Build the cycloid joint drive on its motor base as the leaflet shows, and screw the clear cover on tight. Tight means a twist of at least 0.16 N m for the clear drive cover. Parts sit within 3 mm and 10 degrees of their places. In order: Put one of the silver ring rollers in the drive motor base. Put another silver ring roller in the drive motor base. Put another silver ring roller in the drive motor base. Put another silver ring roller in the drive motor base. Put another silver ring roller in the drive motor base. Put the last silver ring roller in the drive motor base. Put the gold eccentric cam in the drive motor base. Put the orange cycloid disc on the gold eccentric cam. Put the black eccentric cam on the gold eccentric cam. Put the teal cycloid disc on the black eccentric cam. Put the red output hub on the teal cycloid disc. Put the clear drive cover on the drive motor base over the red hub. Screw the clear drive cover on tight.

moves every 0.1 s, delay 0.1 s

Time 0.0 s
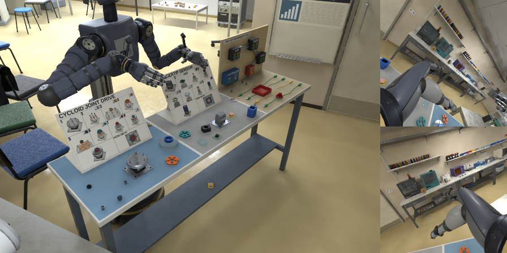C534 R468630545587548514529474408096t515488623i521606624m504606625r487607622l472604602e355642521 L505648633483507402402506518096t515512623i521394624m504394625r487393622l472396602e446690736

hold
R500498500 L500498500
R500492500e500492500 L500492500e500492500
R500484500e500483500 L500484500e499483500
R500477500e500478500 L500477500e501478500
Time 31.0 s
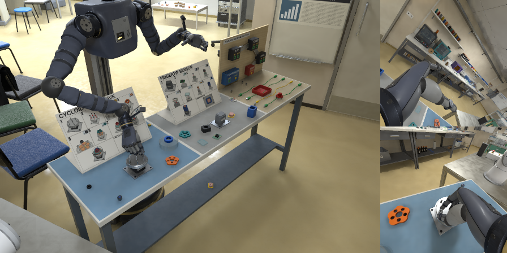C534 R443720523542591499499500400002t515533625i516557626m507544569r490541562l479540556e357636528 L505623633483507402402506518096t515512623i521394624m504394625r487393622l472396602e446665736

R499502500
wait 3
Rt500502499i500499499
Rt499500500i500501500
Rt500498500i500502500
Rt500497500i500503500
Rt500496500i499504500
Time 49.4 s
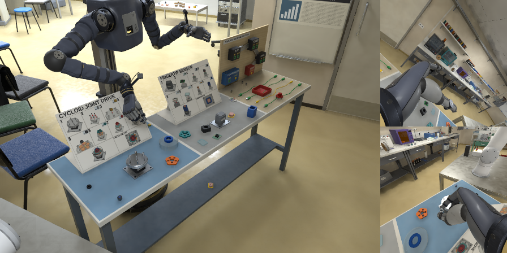C534 R445688548558581489481500402001t515536625i516559626m506544569r490540562l479540556e357615549 L512623671491507401401506509096t515512623i521394624m504394625r487393622l472396602e444665769

hold
hold
hold
R500500500500499500500
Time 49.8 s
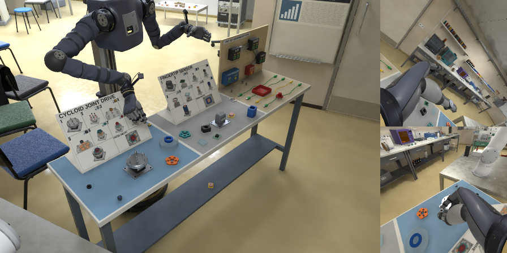C534 R445688548558581489481500402001t515536625i516559626m506544569r490540562l479540556e357615549 L512623671492507401401506509096t515512623i521394624m504394625r487393622l472396602e443665769

hold
hold
hold
R508501504499500498500
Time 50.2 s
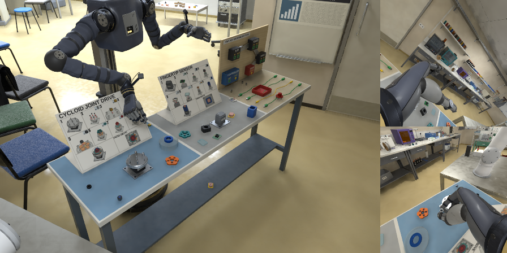C534 R445688548558581490482500402001t515536625i516559626m506544569r490540562l479540556e357615549 L512623671492507401401506509096t515512623i521394624m504394625r487393622l472396602e443665769

R518504507499501496500
R529508505499501494500
R534512498498499494500
R523517480499497498500
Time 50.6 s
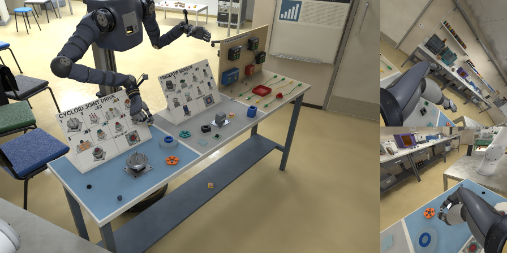C534 R457692549564576488482500402001t515536625i516559626m506544569r490540562l479540556e364625550 L512623671492507401401506509096t515512623i521394624m504394625r487393622l472396602e443665769

R507520460500495502500
R496521450501491504500
R492521450501488506500
R496521455500481505500
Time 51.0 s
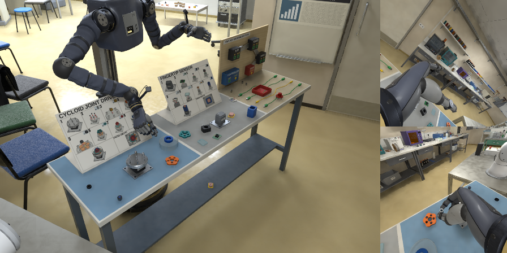C534 R458701530560580496494500400001t515536625i516559626m506544569r490540562l479540556e363622549 L512623671492507401401506509096t515512623i521394624m504394625r487393622l472396602e443665769

R501520463500474504500
R498514471499469502500
R491507475499467500500
R476500475500469499500
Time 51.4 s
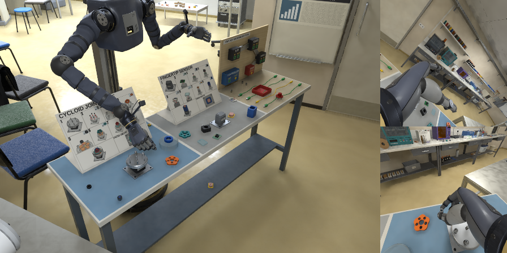C534 R458708519555582518532500405001t515536625i516559626m506544569r490540562l479540556e362621549 L513623671492507401401505509096t515512623i521394624m504394625r487393622l472396602e443665769

R464495473501473499500
R462499475500478500500
R469505480500484500500
R481511488500490500500
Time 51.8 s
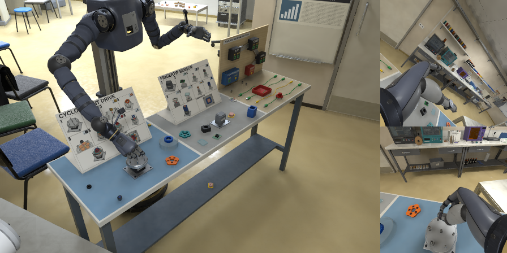C534 R443708509545581538565500424001t515536625i516559626m506544569r490540562l479540556e359621550 L512623671492507401401506509096t515512623i521394624m504394625r487393622l472396602e443665769

R491514494500495500500
R497510499
hold
hold
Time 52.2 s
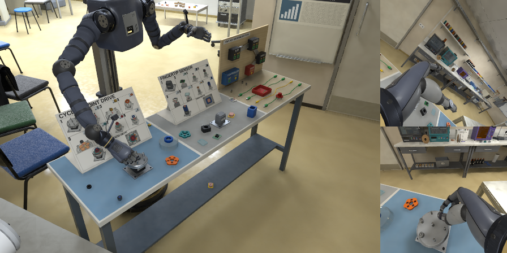C534 R440713507542581541570500428001t515536625i516559626m506544569r490540562l479540556e362626551 L513623671492507401401505509096t515512623i521394624m504394625r487393622l472396602e443665769

R500499500500500500500
R500500500
hold
R500502500
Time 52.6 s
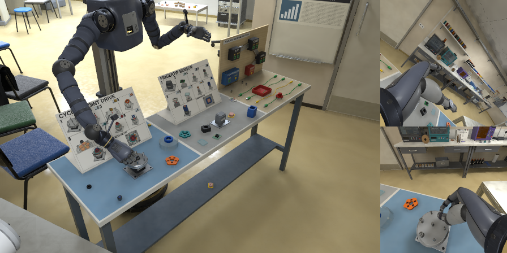C534 R439713507542581541570500428001t515536625i516559626m506544569r490540562l479540556e362626551 L512623671492507401401506509096t515512623i521394624m504394625r487393622l472396602e443665769

R499504499
R499504499
R500504500
R500505500
